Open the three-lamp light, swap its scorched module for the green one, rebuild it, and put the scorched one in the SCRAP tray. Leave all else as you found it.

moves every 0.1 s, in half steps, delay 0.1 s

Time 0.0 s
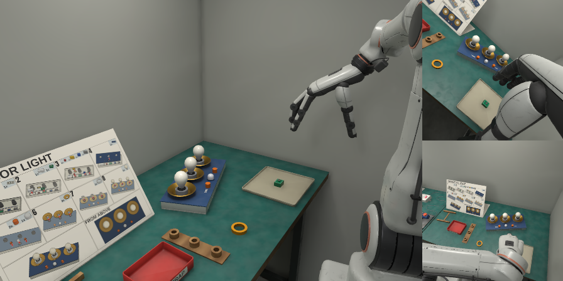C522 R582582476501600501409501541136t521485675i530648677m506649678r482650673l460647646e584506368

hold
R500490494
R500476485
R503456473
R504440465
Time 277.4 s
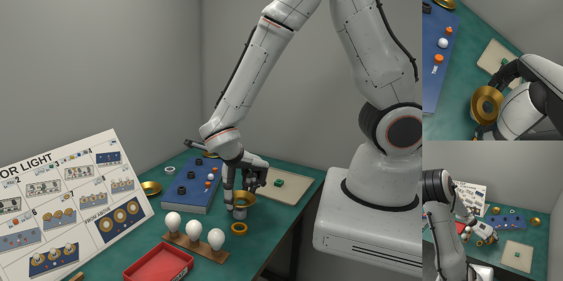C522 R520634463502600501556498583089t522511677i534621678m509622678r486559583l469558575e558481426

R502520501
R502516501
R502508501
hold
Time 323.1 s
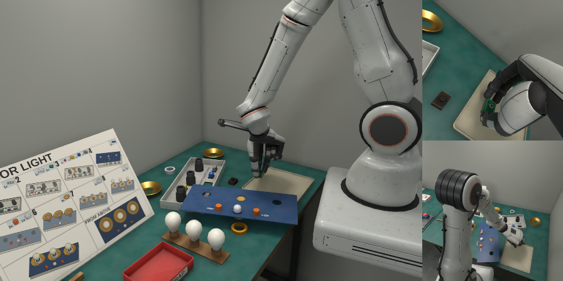C522 R538633508501600501545499590027t521540676i534588678m508589678r486560580l469559572e569479445

R401498498499478502500
R406496498499480502500
R412496498499484502500
R425498499499488502500
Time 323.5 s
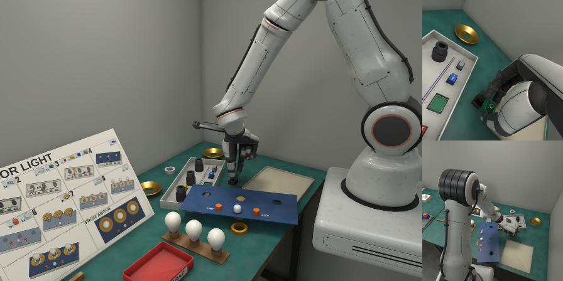C522 R516633508501600500530499595027t521540676i534588678m508589678r486560580l469559572e561483445

R439498501499490502500
R455498499498492504500
R470498499
R485496500501498503500
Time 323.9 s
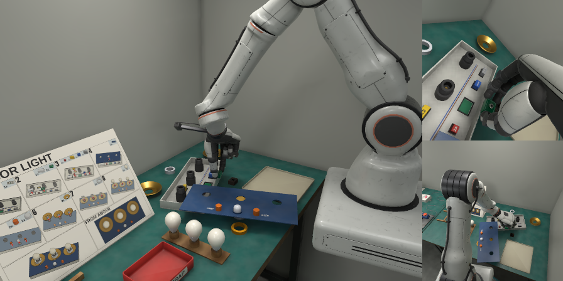C522 R502633508501600500523500597027t521540676i534588678m508589678r486560580l469559572e555487445

hold
hold
hold
R492504503
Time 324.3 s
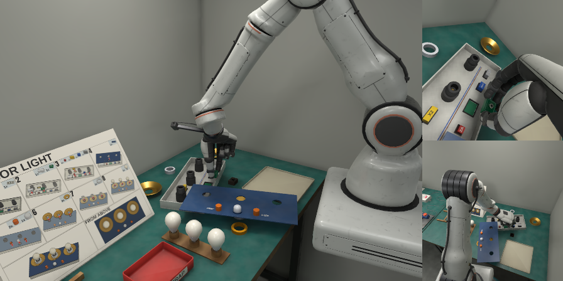C522 R499632508500600500522500597027t521540676i534588678m508589678r486560580l469559572e554487445

R482510506501502503500
R479516504
R481516505501502503500
R488518504
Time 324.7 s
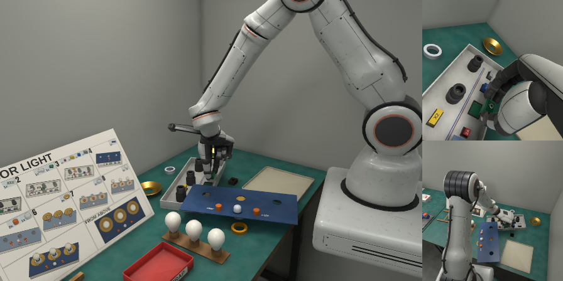C522 R496635509499600501523500597027t521540676i534588678m508589678r486560580l469559572e551489446

R492518503
R497520501502500501500
R500520500
R503518499
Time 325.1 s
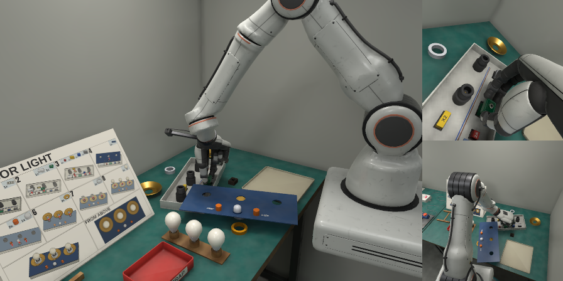C522 R494639509499600501524499597027t521540676i534588678m508589678r486560580l469559572e548493447

R500514500
R500510500
R503508499
R503508499
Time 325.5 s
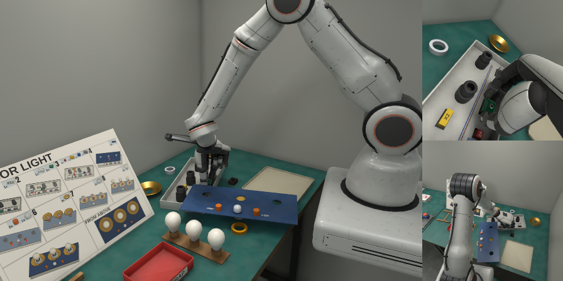C522 R493643509499600502524499597027t521540676i534588678m508589677r486560580l469559572e546495448

hold
R502500501
hold
Rt502511497i499494498m500496498
Rt501504499i500498499m500499499
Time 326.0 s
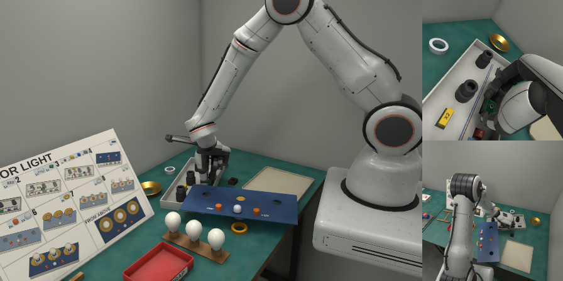C522 R494644509498600501524499597028t521540676i534588678m508589677r486560580l469559572e545495449

Rt500499500i500501500m500501500
Rt500499500i500501500m500501500
Rt500498500i500502500m500502500
Rt500498500i500503500m500503500
Rt500495500i500507500m500506500r500499502l500499502
Rt500492500i500509500m500507501r500496504
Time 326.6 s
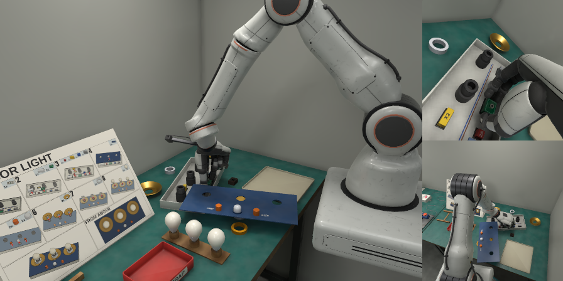C522 R494644509499600501524499597033t521537676i534591678m508592677r486560580l469559572e545495449

Rt500495500m500506501r500498508l501497507
Rt500499500m501506501r500499506l501499504
R502480501t500502500m501506501r500500504l501498507
R503452499r500500503l501499506
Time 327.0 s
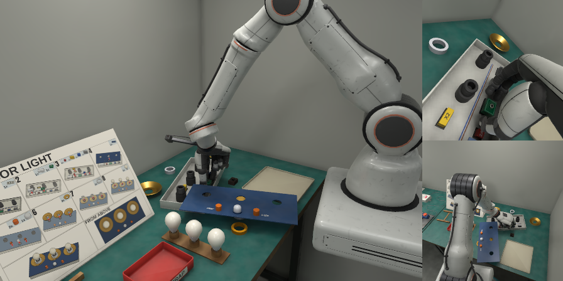C522 R494644509499600502524499597046t521531676i534599678m508597677r486557587l469557578e545495448

R506438492498500499500m500501500r500500503
R510442480t500501500m500499500r500500503
R511454472m500498500r500500503
R514470467499500497500r500500503
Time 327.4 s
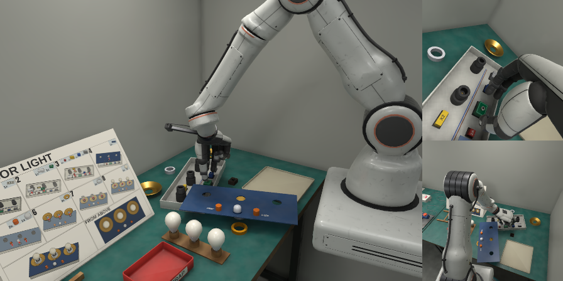C522 R494633507499600501524499597046t521533676i534599678m509601678r486557591l470556584e552489445

R514484467l500500501
R511490474498500499500
R509494484
hold
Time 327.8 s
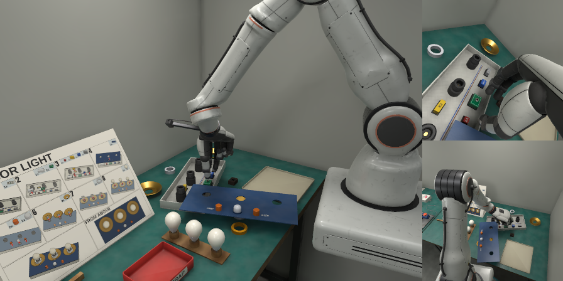C522 R497628501500600501524499597045t521533676i534599678m509600678r486557594l469556585e556485440

Rl501500500
hold
hold
R503498499t500496501i500507500m500502500
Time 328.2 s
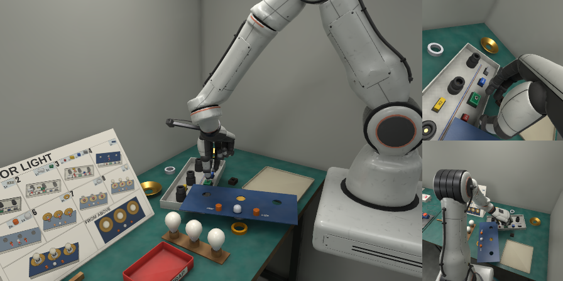C522 R497628500500600500524500597045t521533676i534599678m509600678r486557594l470556585e556484440

Rt500475503i500531498m500518500r500498507l500499502
Rt498448496i499557488m499548493r497519543l500501526
Rt498431480i496570472m497563482r494570563l494535559
Rt498443473i496548475m497560473r494611543l485594550
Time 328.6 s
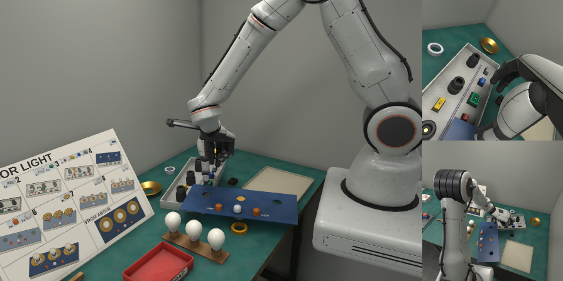C522 R497628500500600500524500597124t520494677i533645672m509634675r484564625l470554603e556484440

Rt500467478i497526482m498535480r499601506l482618501
Rt502487487i499509492m499518487r502555487l490580475
Rm499507495r502522490l501529477
Rt501499498i500501500m500501500l504507492
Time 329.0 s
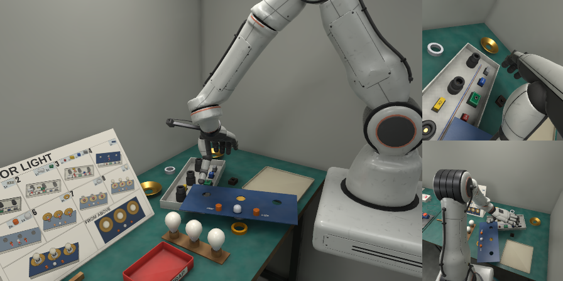C522 R497628500500600500524500597136t521448650i530684648m506683650r482678648l453673624e556484440

R506498492t500506504i500494507m500493508r500497505l506494507
R513498479t500510509i500488512m500488512r500489512
R522498463t500512511i500487512m500488512r500488512l503490511
R528496449t500511509i500488511m500488511r500488511l501494505
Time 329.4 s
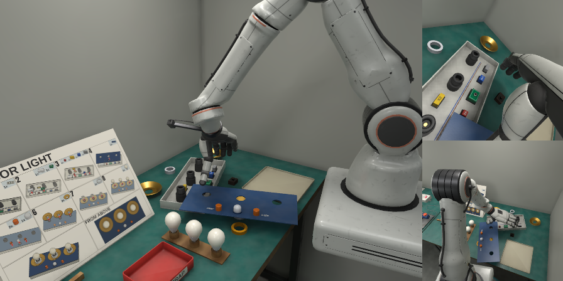C522 R499628497500600500524500597136t521455656i530676657m506675659r482675655l460668630e557484439

R534496434503498499500t500511507i500489510m500493506r500494505l500494505
R540496424t500509506i500495504m500494504r500494504
R544498421501498498500t500506504i500496503m500496503
R542498424t500498500m500499500l500499501
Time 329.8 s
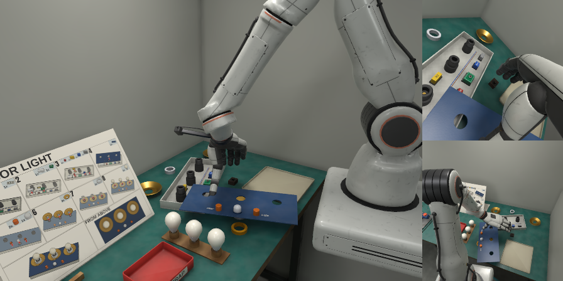C522 R506627482500600503523498597136t521469666i530664667m506665668r482665663l460661635e562480432

R536498435t500495497i500496502m500498500
R529498445500500500500t500496497i500499501m500499501
R522498457t500502500
R517498468t500504502m500500501
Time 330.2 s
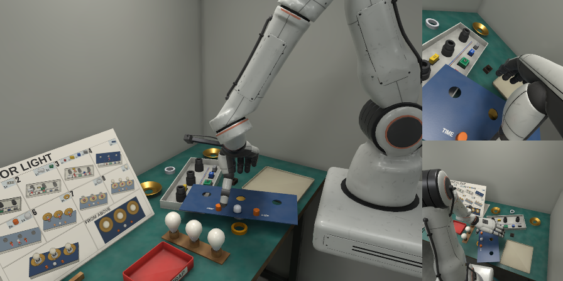C522 R513627468500600504522496597136t521466664i530662668m506663669r482664664l460660636e567477426

R512498481t500503501i500499500m500499500
Rt500501501i500500499m500500499
R502500501499498497500t500501501
Ri500501500m500501500
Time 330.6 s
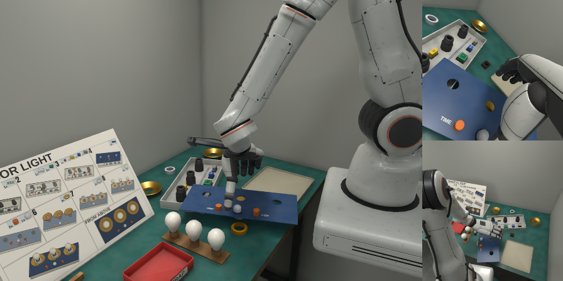C522 R515626465500600504522496597136t521469666i530662668m506663669r482664664l460660636e569476424

hold
R500510500
R500526500
R499536502
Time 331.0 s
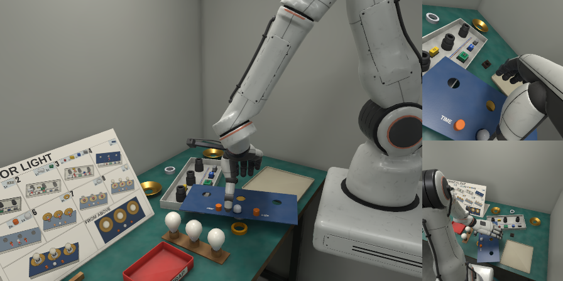C522 R515628465501600504522496598136t521470667i530663668m506663669r482664664l460660636e567477424

R501540503
R502538501
R502530501
R500524500
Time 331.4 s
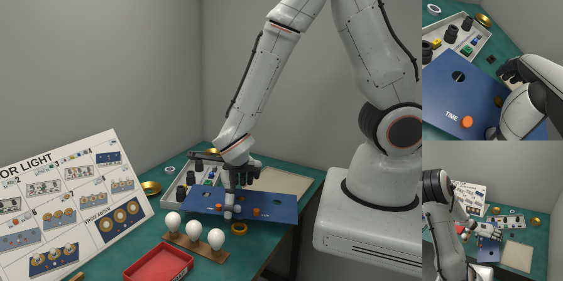C522 R515637465501600503522496598136t521470667i530663668m506663669r482664664l460660636e559481425

R502520501
R502512501
hold
hold
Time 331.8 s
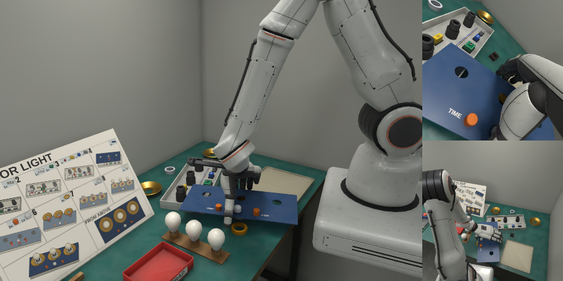C522 R515641465501600503522496598136t521470667i530663668m506663669r482664664l460660636e555483425

Rt500503502i500496503m500497503r500497502l500499501
Rt500505503i500494504m500495504r500495504l500493505
Ri500494504m500494504l500496503
Ri500495503m500494503r500495503l500496503
Rr500496502l500497502
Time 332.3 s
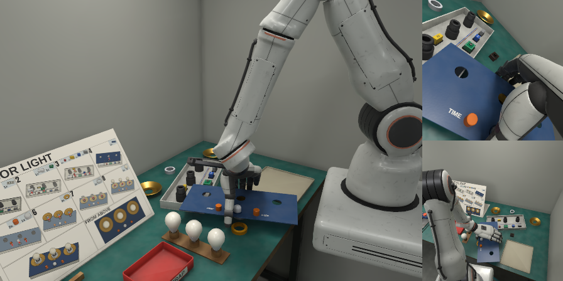C522 R515641465501600503522496598136t521474669i529657672m506659673r482660667l460655640e555483425

Rt500501501r500497502
Rt500503502i500497501r500498501l500498502
Rt500506501i500494502m500499500r500493504l500494504
Rt500512503i500491503m500497501r500494503
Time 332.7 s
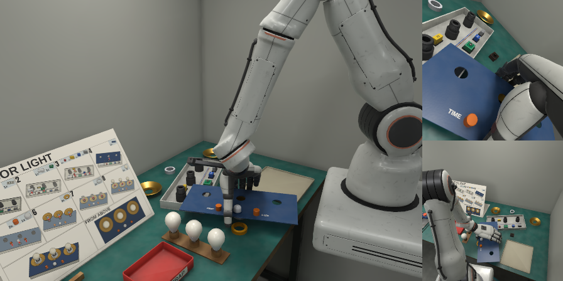C522 R515641465501600504522496598136t521476671i530656673m506655675r482656670l460653642e555483425

Rt500512503i500491503m500496501
Rt500514504i500489504m500496501r500497501
Ri500488504r500496501
Rt499510502i500489504
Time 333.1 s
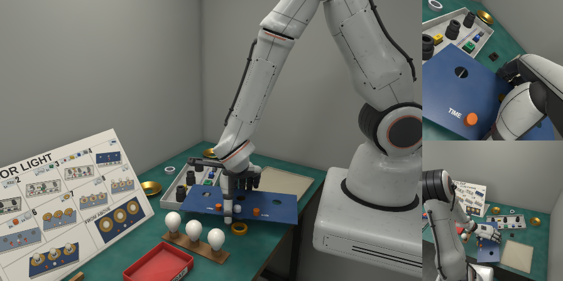C522 R515641465501600504522496598136t522481672i530655673m506651676r482653672l460647646e555483425

R502502501t498504500i500491503m500501500r501496501
R502500501t497509501i500485504m500498500r501494501
R502498501t497516503i500481505m500496500r501493502
R502496501t498517503r500494501
R502492501
R502486501t497517503
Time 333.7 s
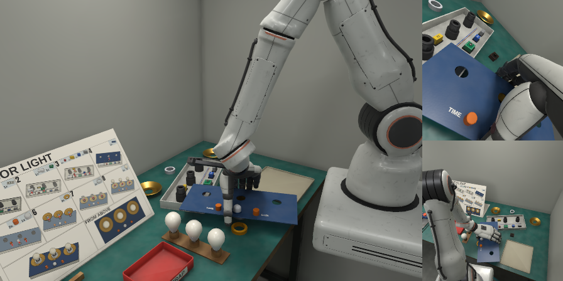C522 R515640465501600503522496598136t522483673i530656673m506651675r482653671l460647646e555483425

R502482501
R502480501
R502476501
R502480501t496515502i500481506m500496501r501494502
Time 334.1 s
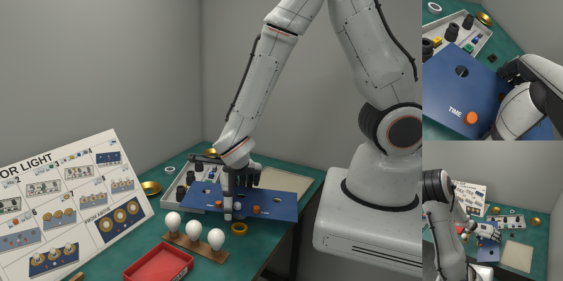C522 R515638465501600503522496598136t522483673i530656673m506651675r482654671l460647646e558481425

R503488499
hold
hold
hold
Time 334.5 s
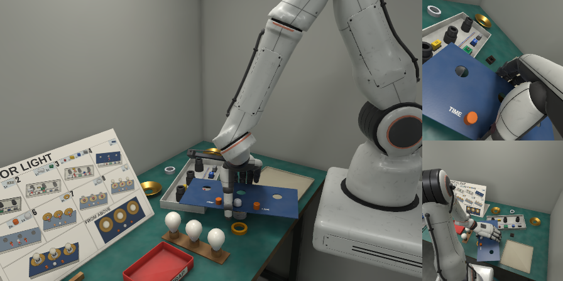C522 R515635465501600504522496598136t522483673i530657673m506652675r483655671l460647646e560480425

hold
R497486507498492499500
R491474516498484499500
R488464523497478501500
R485462526497474501500
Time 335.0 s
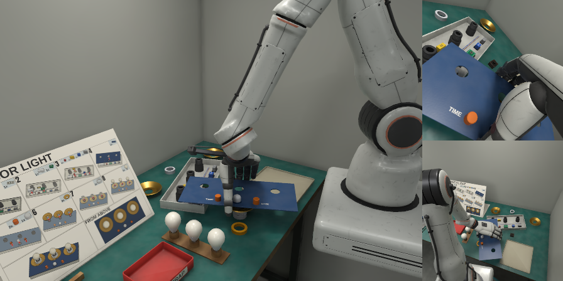C522 R513631467500600502511498599136t522483673i530657673m506652675r483655671l460647646e565478426

R481462531496470500500t496513502i499479506m500494501r500492502
R478462532494466500500
R477464534494466500500
R477466534494466500500
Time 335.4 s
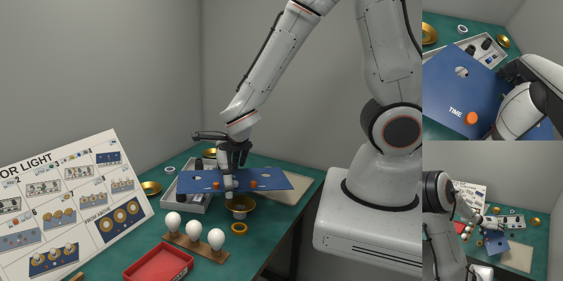C522 R508624474501600497486503599136t521483673i530656673m506651675r482654671l460647646e576474428

R477468534494466498500
R480470533494466498500
R478472532494468498500
R478474532494468498500
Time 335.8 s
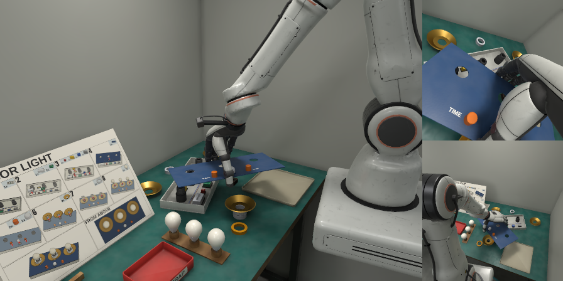C522 R504619480504600493463508593136t521482673i530656673m506651676r482654671l460647646e580473430

R480478528494470498500
R483480525496474498500
R487484521498478499500
R488486519498480499500t496513502m501495501r501493502
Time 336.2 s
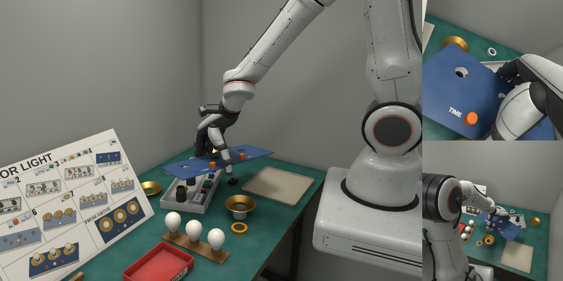C522 R499615486507599490444513582136t521482673i530656673m506651676r482654671l460647646e581473432

R486486518498480499500
R488486519499480497500
R488488519499480497500
R489490517498482499500
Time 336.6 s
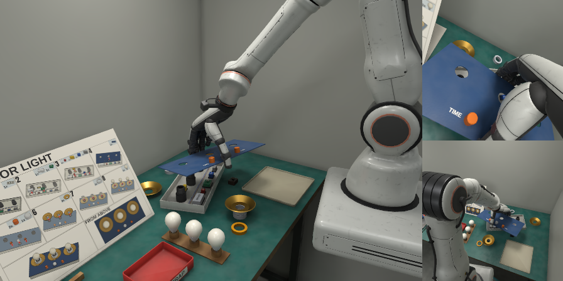C522 R496613490510599490433515572136t520482673i530656673m507651676r483654671l460647646e580474435

R489492517498480499500
R488490519498480499500t498512502
R488494519500478500500
R486496518502478501500
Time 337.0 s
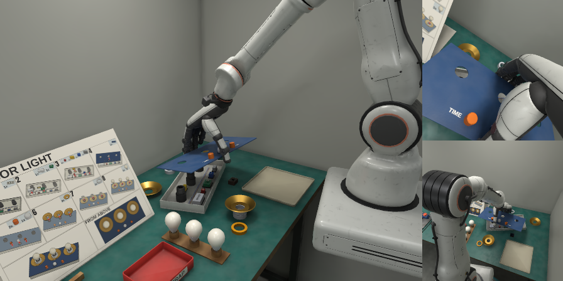C522 R494612495513599490423517561136t520482673i530656673m507651676r483654671l460647646e578475438

R488498519502478501500
R488500519501476503500
R487504521502478505500
R489510517502480505500
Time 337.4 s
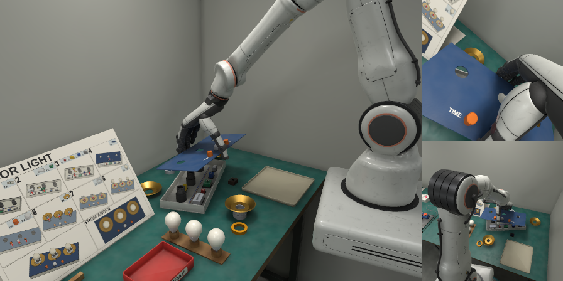C522 R490613499514599493413516546136t521482673i530656673m507651676r483654671l460647646e575477442

R492512514503480508500
R494516515505482509500
R495516513504486510500
R496520509502490510500
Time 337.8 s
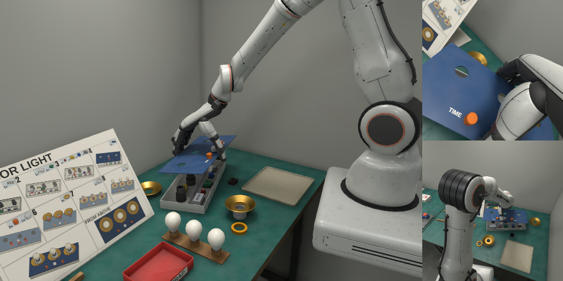C522 R488617503510599497406510534136t521482673i530656673m507651676r483654671l460647646e572479447

R497522507502490510500t499513501i499479506m499495500r500492502
R497526507503490508500
R497528507503492508500
R500532506502494510500
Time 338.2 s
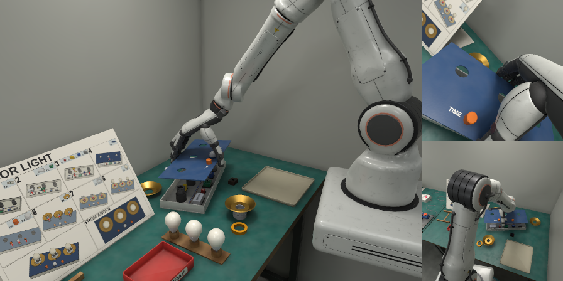C522 R486623505504600499404504526136t523483673i529656673m506651675r482653671l460647646e569482452

R500534504503496508500
R500536504504496506500t496511502i500478506m501495501
R499536502502496505500
R502532501
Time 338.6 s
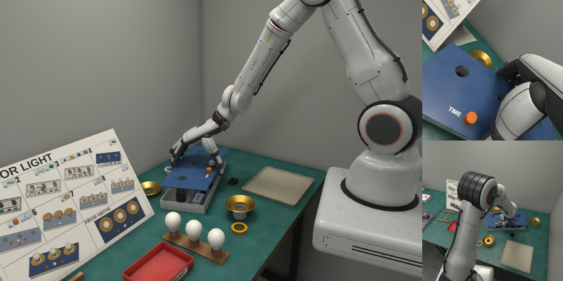C522 R486632506499600500403499523136t522482673i529655673m506650675r482653671l460647646e565486457

R502516501
R501502498t496513502i500480506m500497501r501494502
R501494498
R503496499502500501500
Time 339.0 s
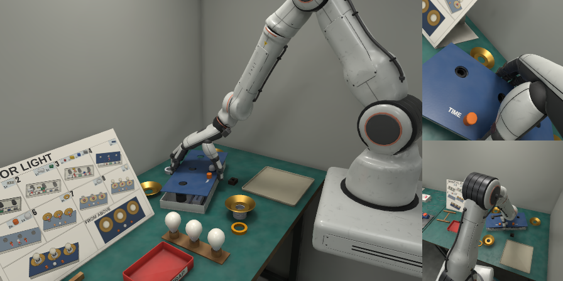C522 R486636506498600500403498522136t522482673i530655673m506651676r483653671l460647646e563488460

hold
Rr500492502
R501496498
R494504500
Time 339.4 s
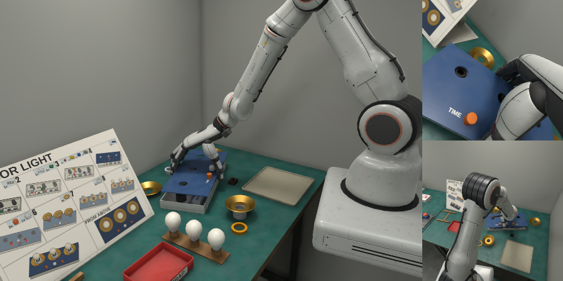C522 R486636506498600501403498522136t522482673i530655673m506651676r482653671l460647646e563488460

R487514501501500503500
R491520501
R498518499
R503516499
